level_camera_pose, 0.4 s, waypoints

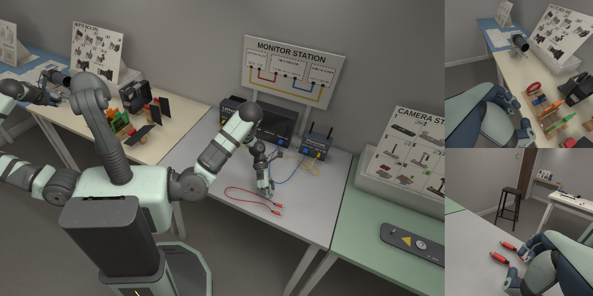R 219 907 626, 53 82 -20, -35 0 -94, 13, tips 14 21 90, 14 57 92, 6 37 62, -9 34 56. L -652 640 900, 58 67 46, 79 -33 -51, 11, tips 15 -23 91, 15 -56 92, 5 -37 62, -8 -33 56. Base. Camera 955, 0 71 70, 100 -1 0
R555727406553582480465500406013t500500500i500500500m500500500r500500500 L337660475558567546579467449011t500500500i500500500m500500500r500500500 B500500500

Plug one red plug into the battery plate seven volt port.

R559731401553582478463499407013r500500499 Lm500501500
